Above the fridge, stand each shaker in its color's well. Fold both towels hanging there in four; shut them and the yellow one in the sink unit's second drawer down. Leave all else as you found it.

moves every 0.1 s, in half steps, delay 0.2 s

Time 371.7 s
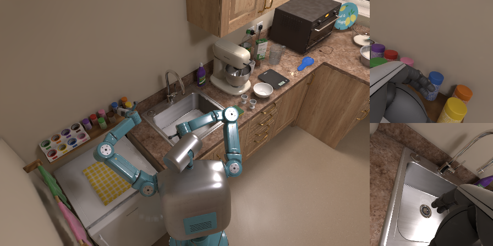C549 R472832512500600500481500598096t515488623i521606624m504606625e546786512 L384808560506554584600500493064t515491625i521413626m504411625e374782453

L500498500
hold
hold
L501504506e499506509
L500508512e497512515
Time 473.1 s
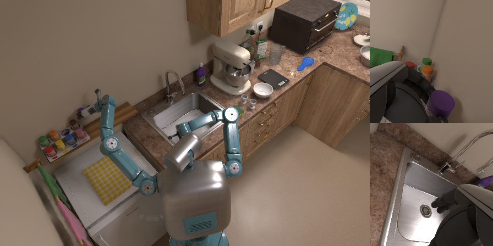C549 R472832512500600500481500598096t515488623i521606624m504606625e546786512 L321788537434555551561500579034t515478624i521428625m504430625e378787466

L451480461500512500500
L448490462499512502500
L446496463499512502500
L446498463500512500500
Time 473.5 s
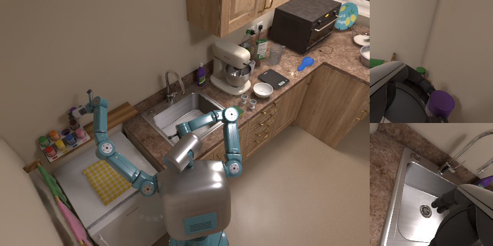C549 R472832512500600500481500598096t515488623i521606624m504606625e546786512 L312782530439555557568500574034t515478624i521428625m504430625e374786458

L446500463500512500500
L446502463500512500500
L446508465502510501500
L449518469502510501500
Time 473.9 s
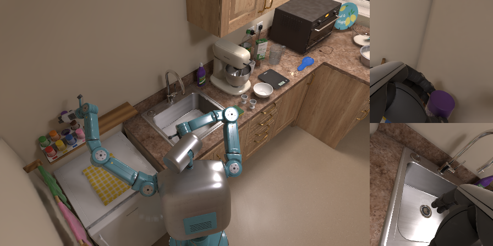C549 R472832512500600500481500598096t515488623i521606624m504606625e546786512 L301782522444555562574500567034t515478624i521428625m504430625e368788449

L463534481
L479548489500504500500
L492550497
L498548499
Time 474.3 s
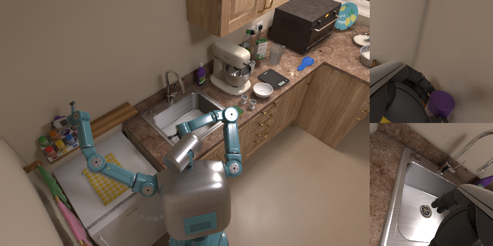C549 R472832512500600500481500598096t515488623i521606624m504606625e546786512 L291787517447555565578500563034t515478624i521428625m504430625e362793442

L501536498
L501524498
L500510500
hold
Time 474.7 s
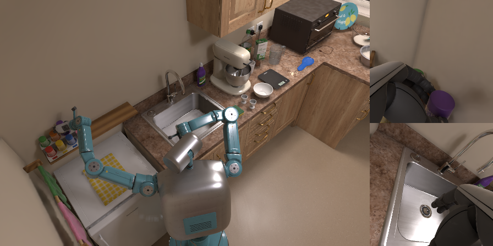C549 R472832512500600500481500598096t515488623i521606624m504606625e546786512 L291796517448554566578500562034t515478624i521428625m504430625e359799438

L500500500
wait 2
L503500499t502487498i499509498m501505498
L504502498
L505504496
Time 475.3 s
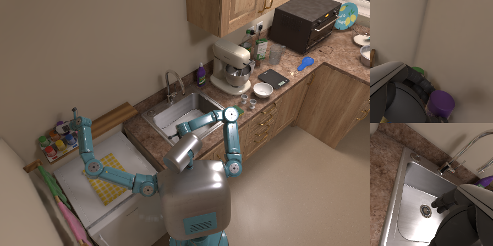C549 R472832512500600500481500598096t515488623i521606624m504606625e546786512 L291797517448555566578500562034t515478624i521428625m504430625e359799438

L503506495
L501508498
L502510501
L502510501
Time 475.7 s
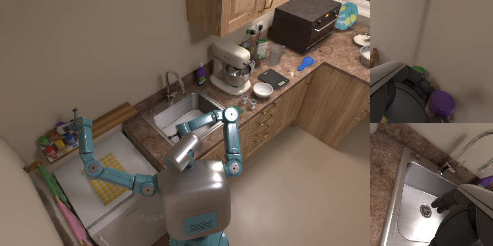C549 R472832512500600500481500598096t515488623i521606624m504606625e546786512 L292798516448555566578500562034t515479624i521428625m505430625e358800437

L500508500
L498508499
L500510500
L500510500
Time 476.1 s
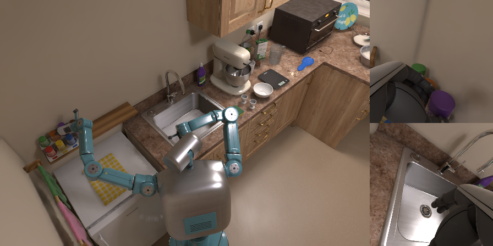C549 R472832512500600500481500598096t515488623i521606624m504606625e546786512 L292800516448555566578500562034t515479624i521428625m505430625e358801436

L500510500
L500508500
L500508500
L500508500
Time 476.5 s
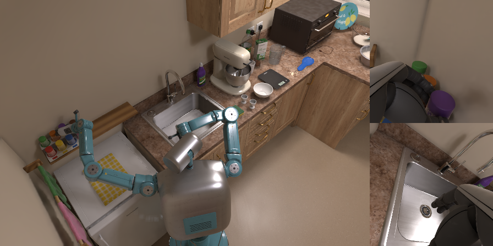C549 R472832512500600500481500598096t515488623i521606624m504606625e546786512 L292802516448555566578500562034t515479624i521428625m505430625e357802435

L500510500
L500510500
L501508498
L501508498
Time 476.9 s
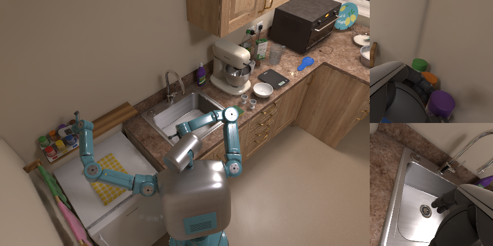C549 R472832512500600500481500598096t515488623i521606624m504606625e546786512 L292804516448555566578500562034t515479624i521428625m505430625e357803435

L500510500
L500510500
L500500500
hold
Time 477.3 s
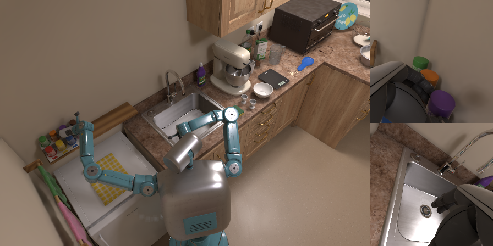C549 R472832512500600500481500598096t515488623i521606624m504606625e546786512 L292806516448554566578500562034t516479624i521429625m505430625e356804434

hold
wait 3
Lt500489498i500506499m500503500
L499500502t500496500i500502500m500501500
Lt500501500i500499500m500499500
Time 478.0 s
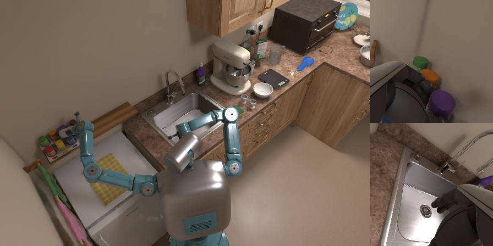C549 R472832512500600500481500598096t515488623i521606624m504606625e546786512 L292806516448555566578500562034t516479625i521429625m505430625e357804434

Lt500501500i500499500
Lt500502500i500498500m500498500
Lt500502500i500498500m500498500
Lt500505500i500495500m500495500
Lm500494500
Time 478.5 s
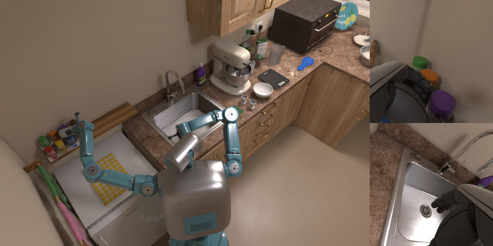C549 R472832512500600500481500598096t515488623i521606624m504606625e546786512 L292806516448555566578500562039t516481625i521426625m505428625e357804435

hold
Lt499501500
hold
hold
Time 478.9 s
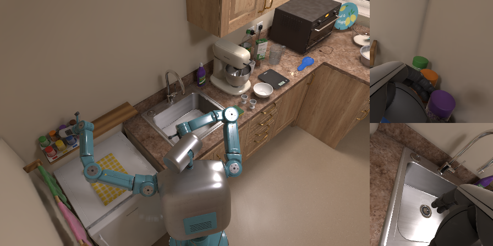C549 R472832512500600500481500598096t515488623i521606624m504606625e546786512 L292806516448555566578500562048t516485625i521422625m505422625e357804435

hold
L502500501
hold
L502500501
hold
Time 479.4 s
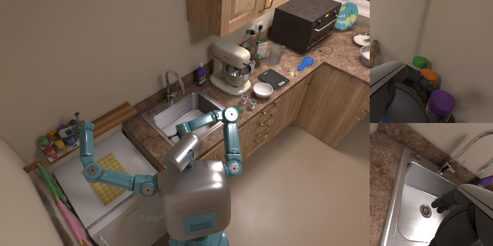C549 R472832512500600500481500598096t515488623i521606624m504606625e546786512 L292806516448555566578500562049t515486625i521422625m505422625e357804435

hold
L504492493
L511484486
L520472477
L525464469m499499500
L529464466
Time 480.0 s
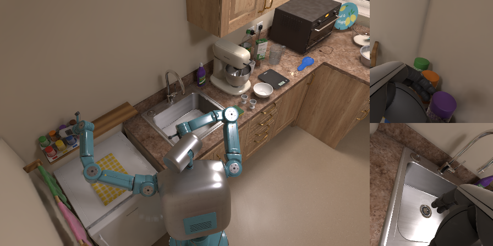C549 R472832512500600500481500598096t515488623i521606624m504606625e546786512 L293804515448555566578500562049t515486625i521422625m505422625e356804433

L532468466
L536472466
L539476466
L538478467
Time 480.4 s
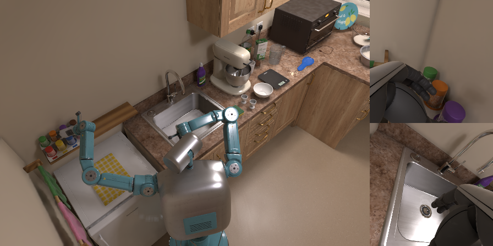C549 R472832512500600500481500598096t515488623i521606624m504606625e546786512 L299797508448554566578500562049t515486625i521422625m504421625e356804428

L532482473
L522488481
L515492488
L507496493
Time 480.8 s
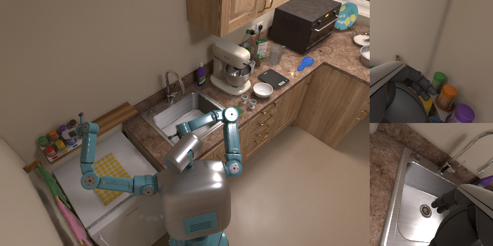C549 R472832512500600500481500598096t515488623i521606624m504606625e546786512 L307792501448554566578500562049t515486625i521422625m504421625e355806424

hold
hold
hold
R501498503t500505501i500495501m500494500 L512514503505500503500t500505500i500494500m500495500
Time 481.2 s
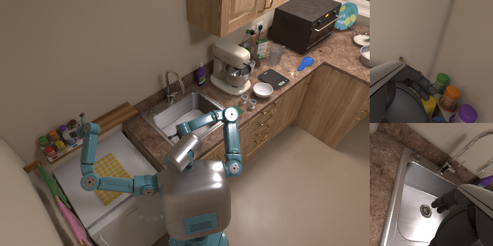C549 R472832512500600500481500598096t515488623i521606624m504606625e546786512 L309791499448554566578500562049t515486625i521422625m504421625e355806423

R503498507500498500500t500511501i500489501m500489500 L526530507510502507500
R504496512500496500500t500511501i500488501m500488500 L541550510517506514500
R505496515500496500500t500513500i500489500m500488500 L555562511524508518500
R504494517502496501500t500512500i500489500m500488500 L561570513527510517500
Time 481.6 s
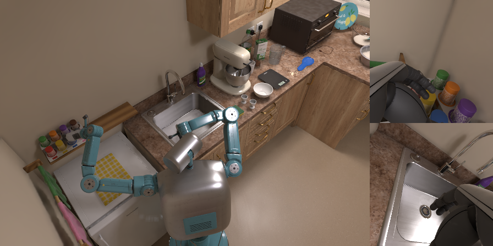C549 R472831513500600500480500598086t515496624i521597626m504598625e547787512 L313795500447549569579500561058t515489625i521417625m504417625e354809422

R504494517502496501500i500495500m500497500 L562572514527510517500
R506494516500496500500t500501500i500500499m500499500 L561572516527510517500
R506494516500496500500t500502500i500499500m500499500 L560572515527510517500
R505494515502496501500t500514499i500491500m500494499 L560566517526510519500
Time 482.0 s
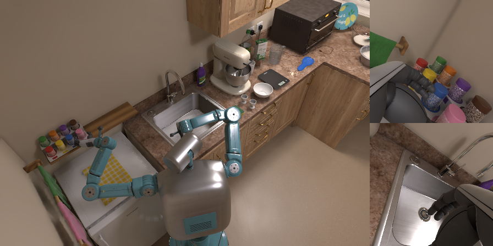C549 R473830516500600500477499597063t515509624i521586626m504588625e549788512 L326809503446527580583499556059t515490625i521416625m504416625e352826418

R505494515502496501500t500501500i500497500m500498500 L559554519522510517500
Rm500499500 L541530517513508509500
R501498506500498500500i500503500 L521510511503506502500
R501500503 L511500509
